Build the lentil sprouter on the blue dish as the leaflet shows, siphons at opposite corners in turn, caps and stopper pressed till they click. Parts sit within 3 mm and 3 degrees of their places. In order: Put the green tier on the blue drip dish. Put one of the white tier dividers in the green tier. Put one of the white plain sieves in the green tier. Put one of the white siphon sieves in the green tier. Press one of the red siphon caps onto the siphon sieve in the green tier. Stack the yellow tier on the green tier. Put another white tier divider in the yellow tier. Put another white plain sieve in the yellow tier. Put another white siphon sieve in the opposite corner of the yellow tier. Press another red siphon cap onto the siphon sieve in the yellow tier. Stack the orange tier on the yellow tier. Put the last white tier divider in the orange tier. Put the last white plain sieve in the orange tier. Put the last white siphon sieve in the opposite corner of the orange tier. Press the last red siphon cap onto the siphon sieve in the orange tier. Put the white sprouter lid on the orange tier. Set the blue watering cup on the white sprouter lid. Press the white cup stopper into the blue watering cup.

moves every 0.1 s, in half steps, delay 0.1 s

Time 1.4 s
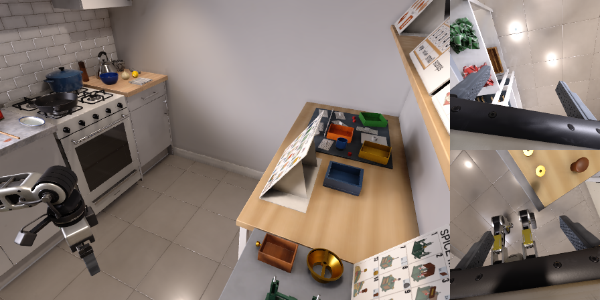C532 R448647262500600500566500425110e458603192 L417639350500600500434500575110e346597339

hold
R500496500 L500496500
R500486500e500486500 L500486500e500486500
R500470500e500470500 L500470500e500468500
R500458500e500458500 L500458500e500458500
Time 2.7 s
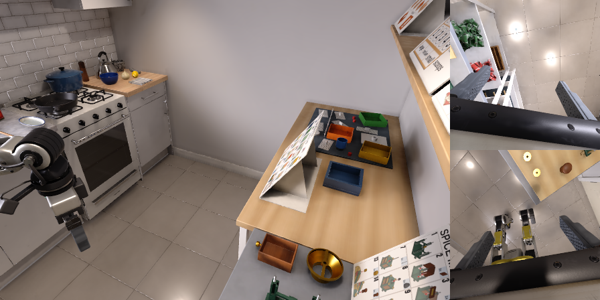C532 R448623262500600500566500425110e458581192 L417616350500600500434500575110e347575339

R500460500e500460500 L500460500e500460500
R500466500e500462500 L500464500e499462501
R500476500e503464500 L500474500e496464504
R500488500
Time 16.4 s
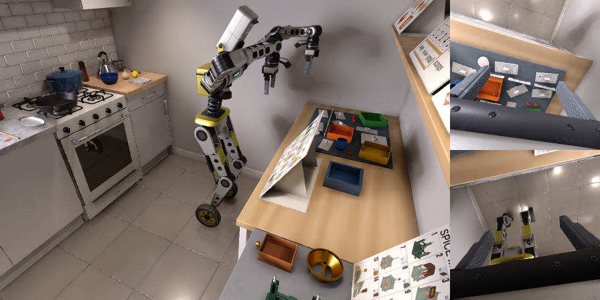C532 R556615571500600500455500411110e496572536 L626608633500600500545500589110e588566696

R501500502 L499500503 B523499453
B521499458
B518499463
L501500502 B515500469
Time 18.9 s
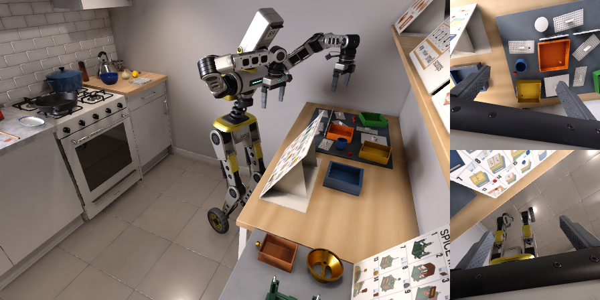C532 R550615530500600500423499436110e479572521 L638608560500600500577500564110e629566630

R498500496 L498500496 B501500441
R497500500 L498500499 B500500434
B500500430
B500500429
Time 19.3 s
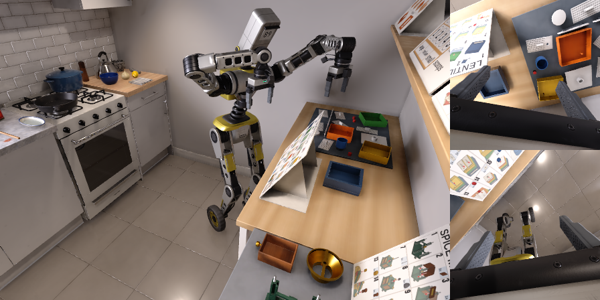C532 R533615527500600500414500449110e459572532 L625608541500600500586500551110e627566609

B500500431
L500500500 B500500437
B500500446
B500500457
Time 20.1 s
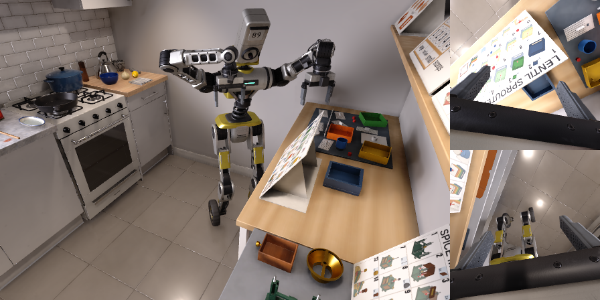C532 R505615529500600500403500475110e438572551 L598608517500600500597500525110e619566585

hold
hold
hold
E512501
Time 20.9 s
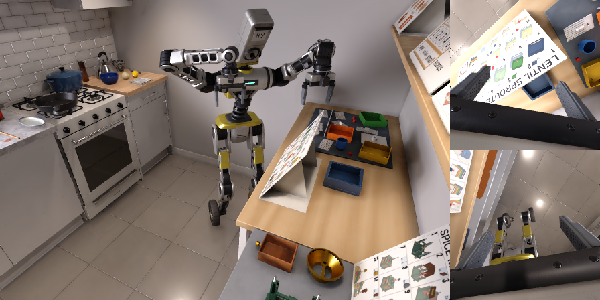C532 R505615529500600500403500475110e438572551 L598608517500600500597500525110e620566585

E624513
E609511
E579508
hold
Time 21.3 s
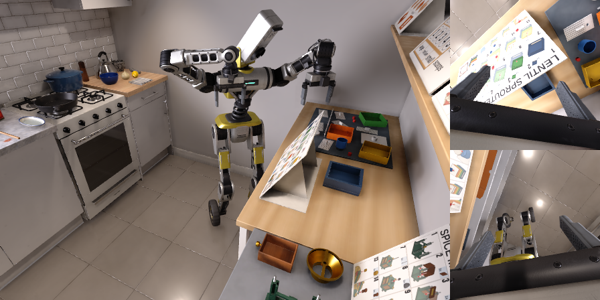C532 R506615529500600500403500475110e438572551 L598608517500600500597500525110e620566585

hold
hold
hold
hold
hold
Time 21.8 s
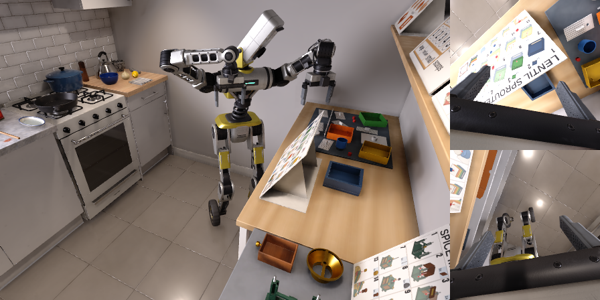C532 R506615529500600500403500475110e438572551 L598608517500600500597500525110e620566585

hold
L512496509500498500500
L529494523500494500500
L556492540499484498500
L582494553497476499500
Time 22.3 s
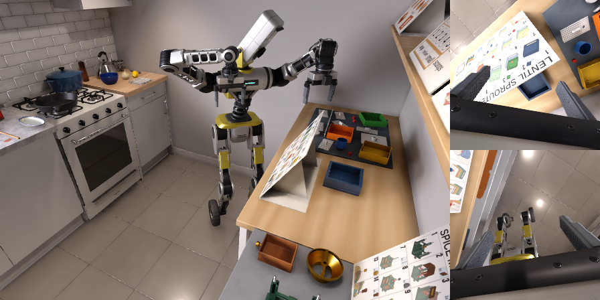C532 R505615529500600500403500475110e438572551 L607607524501600499594500533110e625566590

L599500560497470499500e560506572
L610508559499464498500e555512572
L614514554499458498500e552520565
L616518550497456499500
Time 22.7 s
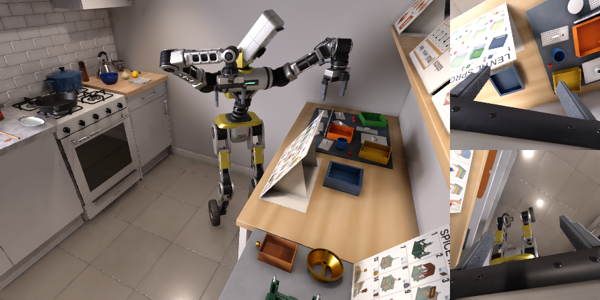C532 R505615529500600500403500475110e438572551 L628609535502600498583500555110e637569606

L617522548496452497500e548542551
L616524546498448496460
L616528546500446496460e535546540
L615530549499442494460e532546537
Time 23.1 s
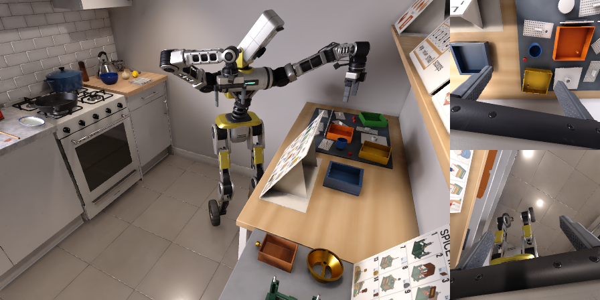C532 R505615529500600500403500475110e438572551 L653614545504600497557500582073e647578616

L611534553497438495460e528546539
L610536559497436495460e525546537
L604540566499432494487
L597544573501428493500
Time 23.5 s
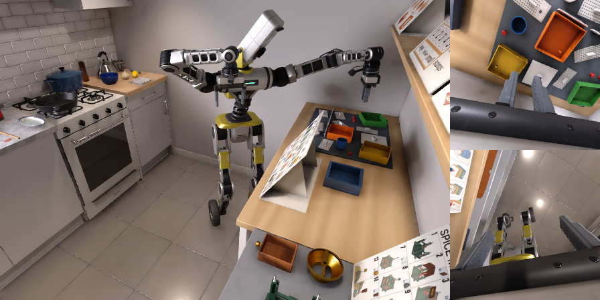C532 R506615529500600500403500475110e438572551 L680623561510600499504500600022e652589625

L587544580502426495500e517550539
L580548588502426495500
L571552596503428494500
L559554600503430494500
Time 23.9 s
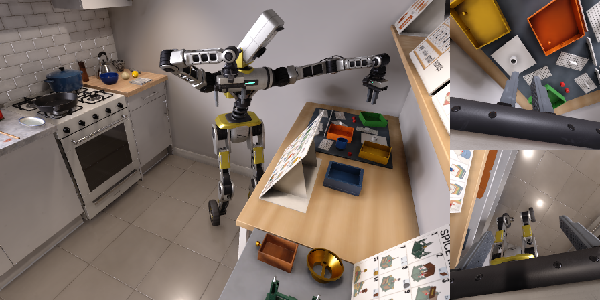C532 R506615529500600500403500475110e438572551 L696634581512599507450500587022e655600635

L550554605503432494500
L544556606504434495500
L541558605504438495500
L541562605504444495500
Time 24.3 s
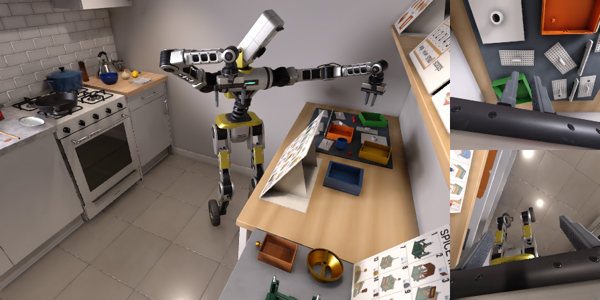C532 R506615529500600500403500475110e438572551 L706647604510598515415500553022e655614645

L544566601504448498500
L546570593504454498500e492518527
L547570582504464498500
L545566566504472498500
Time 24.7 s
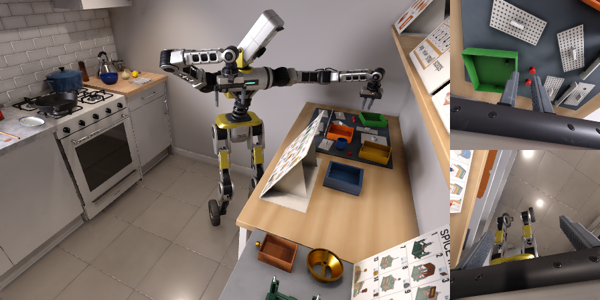C532 R506615529500600500403500475110e438572551 L715660622505598519403500526022e653619651

L534552541502482499500
L520536521502492499500
L510516506
L504504500
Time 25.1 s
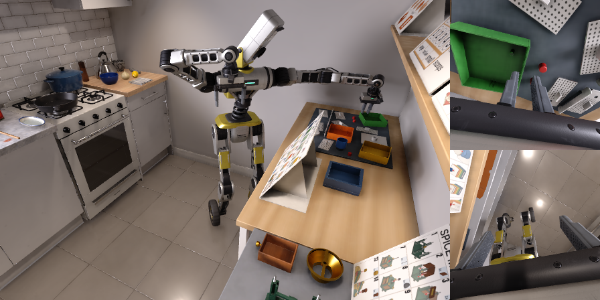C532 R506615529500600500403500475110e438572551 L720669628503598521401500517022e653618649

hold
hold
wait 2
Le502492504
hold
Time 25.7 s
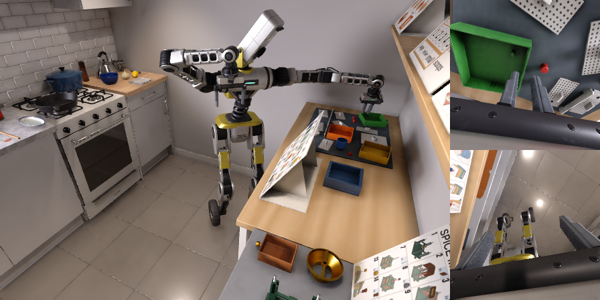C532 R506615529500600500403500475110e438572551 L720669628504598521401500517022e653617649

Le502490504
hold
hold
Le499488503
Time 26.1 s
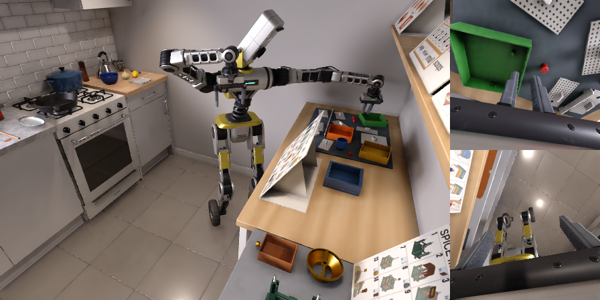C532 R506615529500600500403500475110e438572551 L720669628504598521401500517022e654616650

Le499488503
Le499488503
Le499488503
Le499486503
Le499486503
Le499486503
Le499486503
Le499486503
Le499486503
Re498500501 L500502500e501456497
Le500454496
hold
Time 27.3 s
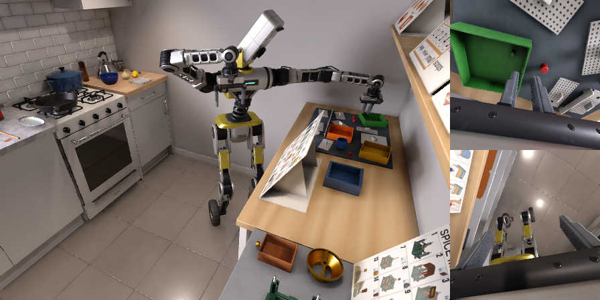C532 R506615529500600500403500475110e438572551 L720669629504598521401500517022e653614650

Re498500501 Le502460492
hold
Le500470488
hold
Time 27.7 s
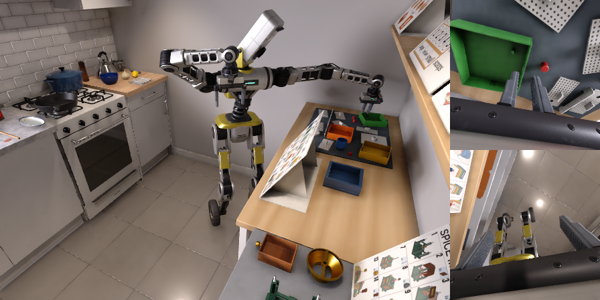C532 R506615529500600500403500475110e438572551 L720669628504598521401500517022e654609649

Le501478490
hold
Le498482496
hold
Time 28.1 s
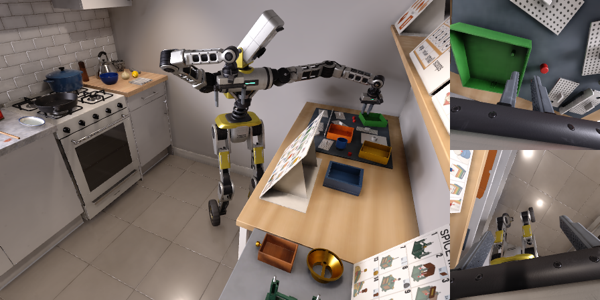C532 R506615529500600500403500475110e438572551 L720669628504598521401500517022e654605648

Le498478492
Le499476489
hold
Le500492496
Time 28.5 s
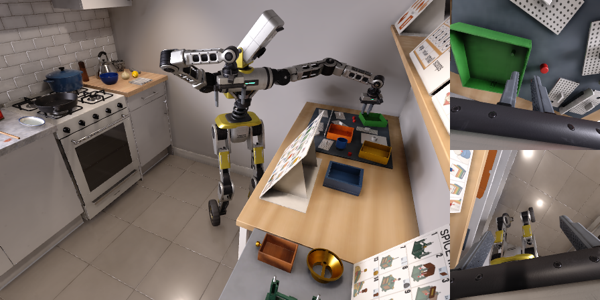C532 R505615529500600500403500475110e438572551 L720669628504598521401500517022e653601646

hold
hold
L500504500
L500512500
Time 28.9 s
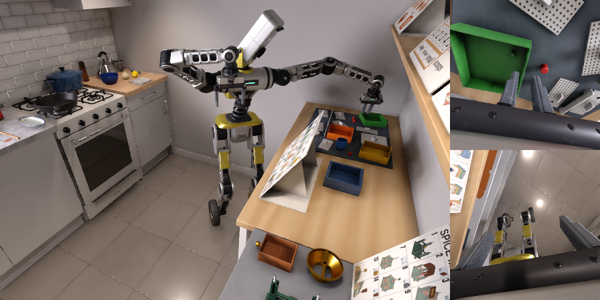C532 R505615529500600500403500475110e438572551 L720669628504598521401500517022e653601646

L500524500498500501500
L503532501
L503534501
L500534500
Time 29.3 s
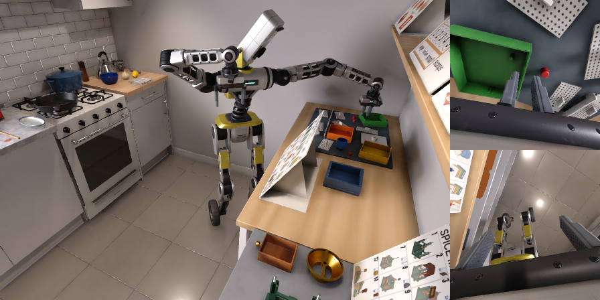C532 R506615529500600500403500475110e438572551 L720674628503598520401500517022e654605645

L500526500
L500516500
L500508500
hold
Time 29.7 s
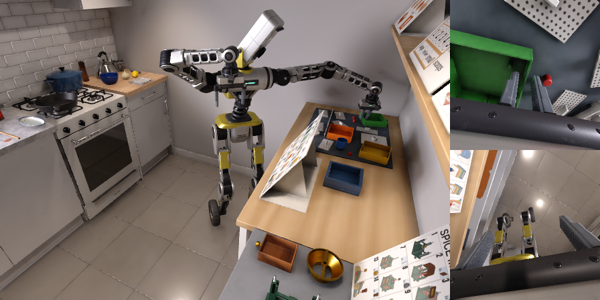C532 R506615529500600500403500475110e438572551 L720679628503598520401500517022e654607645

hold
L500498500500500500478
hold
hold
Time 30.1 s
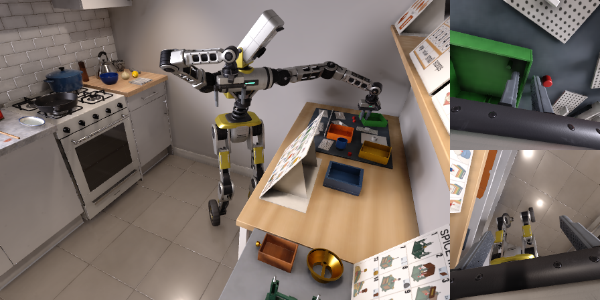C532 R506615529500600500403500475110e438572551 L720679628503598520401500517002e654607645

hold
L500500500
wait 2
L498486496
L493470488500496500500
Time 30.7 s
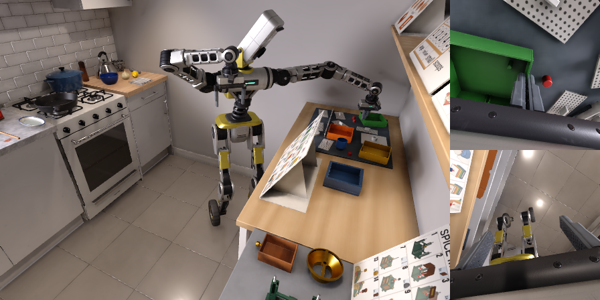C532 R506615529500600500403500475110e438572551 L720678627503598520401499517002e654606645

L483450468500484500500
L472436449500472500500
L467434440499464498500
L466440439499462498500
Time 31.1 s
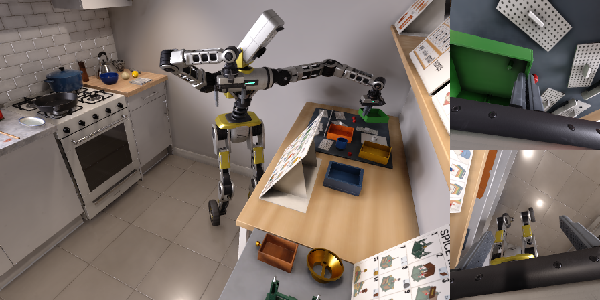C532 R506615529500600500403500475110e438572551 L714666618499598520400500498002e654603645

L466446437500462500500e505500479
L464450433500464500500e505480468
L466458434500470500500e498466467
L473476446500480500500
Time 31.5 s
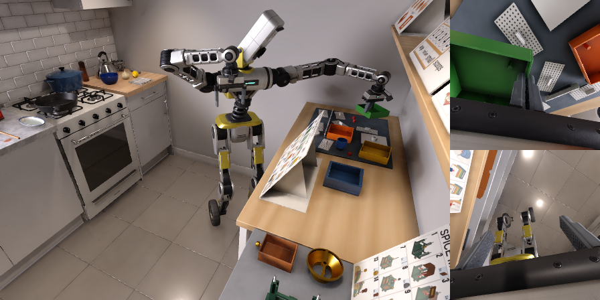C532 R506615529499600500403500475110e438572551 L707656604494598520404500472002e654599639

L483494468500490500500
L494500485
hold
hold
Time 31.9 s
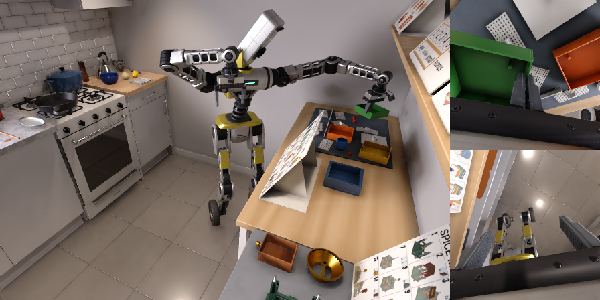C532 R506615529500600500403500475110e438572551 L705655599493598519405499468002e654597636

hold
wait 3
L501498502
hold
hold
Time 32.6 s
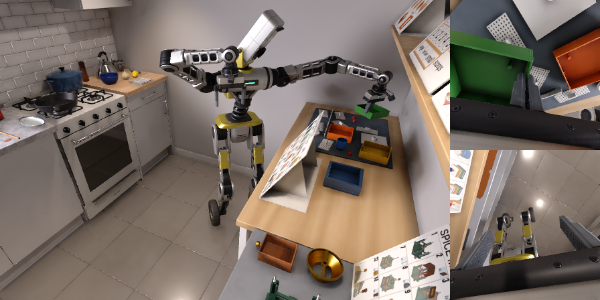C532 R506615529500600500403500475110e438572551 L705655600493598519405499468002e654597636

hold
B500500499
B500500492
B500500481
L499498498 B500500468
R497500499 B500500456
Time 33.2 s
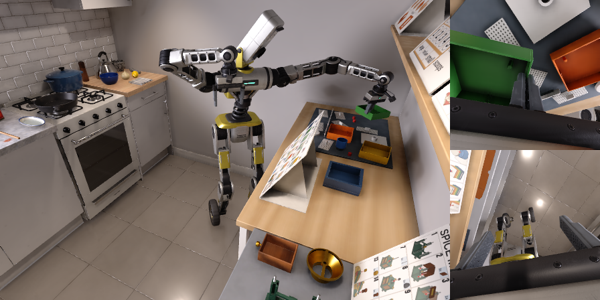C532 R500615530499600500402500480110e434572556 L703655590494598519404499473002e655597629

L498498497 B500500446
B500500438
R498500501 B500500432
B500500428
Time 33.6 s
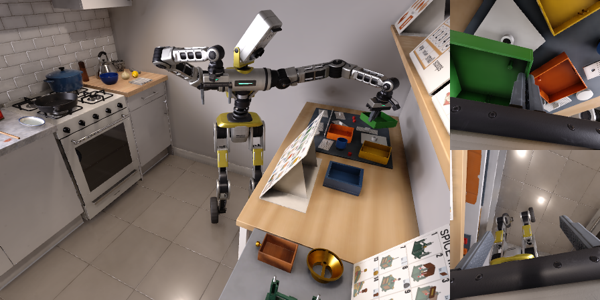C532 R485615535500600500400500496110e422572574 L695655562497598520401499488002e653597605

L500498500 B500500425
B500500424
B500500425
B500500429
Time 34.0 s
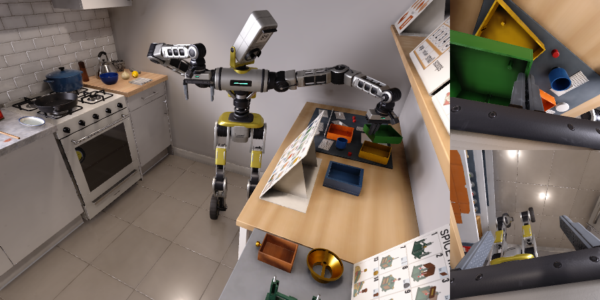C532 R465615547500600500402500518110e412572599 L675655525502598521401499511002e644597577

B500500435
B500500443
R500500500 B500500452
B500500462
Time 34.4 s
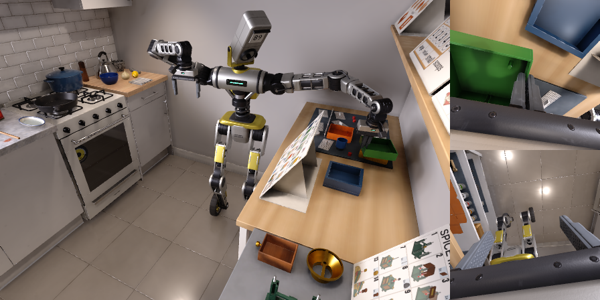C532 R450615561500600500408500538110e409572619 L651655497506598520405499532002e633597556

L502500501 B500500474
B500500486
R503500499 L504500501 B503500496
L504498501 B512500501
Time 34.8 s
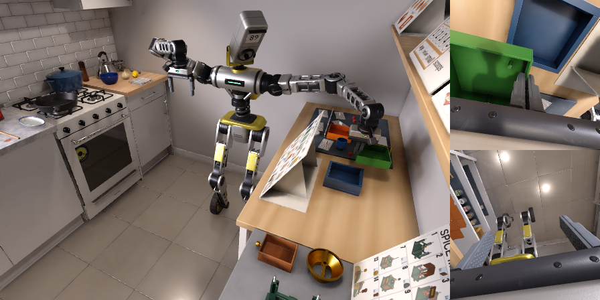C532 R446615565500600500410500543110e409572625 L644655490507598519407499537002e629597551

B525500501
B538500500
B549500500
B556500500
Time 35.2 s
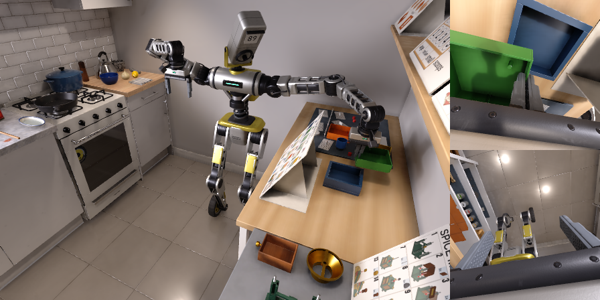C532 R441615553500600500410500543110e402572611 L640655480507598519407499536002e623597537

B561500500
B562500500
B561500500
B556500500
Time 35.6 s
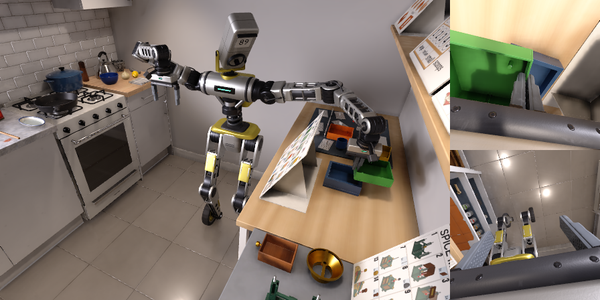C532 R430615529500600500410500543110e391572586 L628655455507598519407499536002e612597513

B549500500
B539500500
B527500500
B514500500
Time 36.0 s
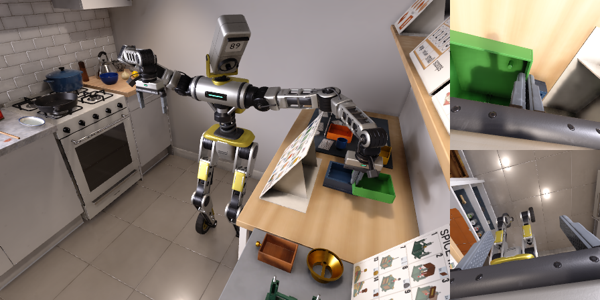C532 R421615510500600501410500543110e383572570 L619655437507598520407499536002e604597497

B504500503
B499500514
B499500528
R501500498 L502500501 B500500542
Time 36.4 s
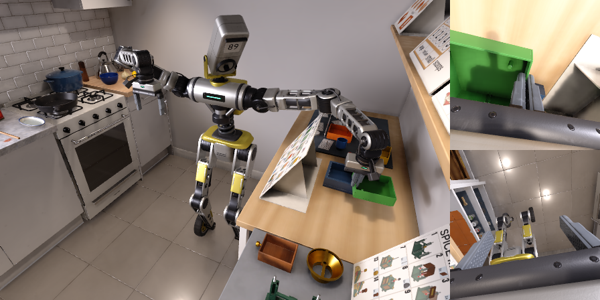C532 R422615507500600500408500540110e383572564 L622655439506598519406499534002e607597501

L502500501 B501500554
B501500564
L503498504 B500500569
L501498503499498497500 B500500572
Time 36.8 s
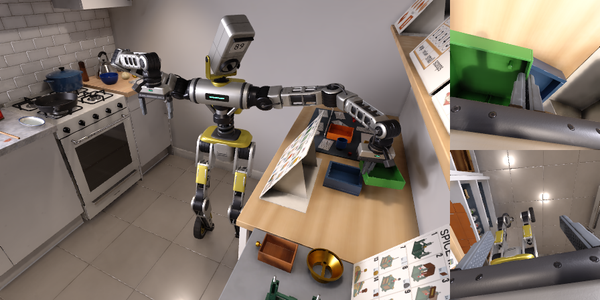C532 R435615494500600500403500524110e386572543 L644655462503598520401499517002e618598522

R502500501 B500500571
L500498500 B500500567
B500500560
B500500551
